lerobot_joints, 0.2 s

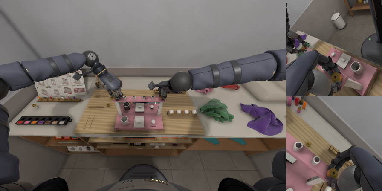R joints 116 38 -121 125 59 -62 92, 491 -109 1042, 0 0 -100, 99 10 0, 17, tips 15 31 124, 24 61 125, 6 64 125, -10 43 56, -22 42 51. L joints 99 45 -104 90 133 -75 -83, 491 161 1043, 1 0 -100, 48 88 1, 17, tips 15 -31 124, 23 -63 125, 6 -64 125, -10 -43 56, -22 -42 51. Torso joints 745. Base. Head 0 48. Camera 129 -1 1455, 67 0 -74, 0 -100 0
{"right_j1.pos": 115.9, "right_j2.pos": 37.6, "right_j3.pos": -120.9, "right_j4.pos": 124.9, "right_j5.pos": 58.8, "right_j6.pos": -62.4, "right_j7.pos": 92.0, "right_grip.pos": 17, "right_thumb_x.pos": 15.1, "right_thumb_y.pos": 31.0, "right_thumb_z.pos": 123.9, "right_index_x.pos": 23.5, "right_index_y.pos": 61.5, "right_index_z.pos": 124.6, "right_middle_x.pos": 6.4, "right_middle_y.pos": 63.8, "right_middle_z.pos": 125.3, "right_ring_x.pos": -9.8, "right_ring_y.pos": 42.6, "right_ring_z.pos": 55.8, "right_little_x.pos": -21.8, "right_little_y.pos": 41.6, "right_little_z.pos": 50.9, "left_j1.pos": 98.7, "left_j2.pos": 44.7, "left_j3.pos": -104.0, "left_j4.pos": 89.5, "left_j5.pos": 132.9, "left_j6.pos": -74.6, "left_j7.pos": -82.6, "left_grip.pos": 18, "left_thumb_x.pos": 15.3, "left_thumb_y.pos": -31.1, "left_thumb_z.pos": 124.0, "left_index_x.pos": 23.5, "left_index_y.pos": -62.6, "left_index_z.pos": 124.9, "left_middle_x.pos": 5.7, "left_middle_y.pos": -63.7, "left_middle_z.pos": 125.1, "left_ring_x.pos": -10.5, "left_ring_y.pos": -42.6, "left_ring_z.pos": 55.7, "left_little_x.pos": -22.1, "left_little_y.pos": -42.1, "left_little_z.pos": 51.0, "t1.pos": 745.4, "forward.pos": 0.0, "left.pos": 0.0, "turn_left.pos": 0.0, "pan.pos": 0.0, "tilt.pos": 48.0}

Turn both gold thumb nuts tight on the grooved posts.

{"right_j1.pos": 114.5, "right_j2.pos": 29.1, "right_j3.pos": -117.8, "right_j4.pos": 121.8, "right_j5.pos": 65.2, "right_j6.pos": -80.0, "right_j7.pos": 116.4, "right_grip.pos": 2, "right_thumb_x.pos": 16.1, "right_thumb_y.pos": 43.3, "right_thumb_z.pos": 120.2, "right_index_x.pos": 22.9, "right_index_y.pos": 57.2, "right_index_z.pos": 123.2, "right_middle_x.pos": 6.1, "right_middle_y.pos": 56.4, "right_middle_z.pos": 122.4, "right_ring_x.pos": -10.7, "right_ring_y.pos": 42.4, "right_ring_z.pos": 55.7, "right_little_x.pos": -21.4, "right_little_y.pos": 41.5, "right_little_z.pos": 50.9, "left_j1.pos": 97.4, "left_j2.pos": 36.5, "left_j3.pos": -102.5, "left_j4.pos": 81.0, "left_j5.pos": 132.9, "left_j6.pos": -91.0, "left_j7.pos": -103.4, "left_grip.pos": 3, "left_thumb_x.pos": 15.0, "left_thumb_y.pos": -43.0, "left_thumb_z.pos": 121.0, "left_index_x.pos": 22.9, "left_index_y.pos": -57.7, "left_index_z.pos": 123.4, "left_middle_x.pos": 5.5, "left_middle_y.pos": -57.8, "left_middle_z.pos": 122.6, "left_ring_x.pos": -10.2, "left_ring_y.pos": -42.4, "left_ring_z.pos": 55.6, "left_little_x.pos": -21.4, "left_little_y.pos": -41.3, "left_little_z.pos": 50.8, "t1.pos": 744.2, "forward.pos": 0.0, "left.pos": 0.0, "turn_left.pos": 0.0, "pan.pos": 0.1, "tilt.pos": 48.0}
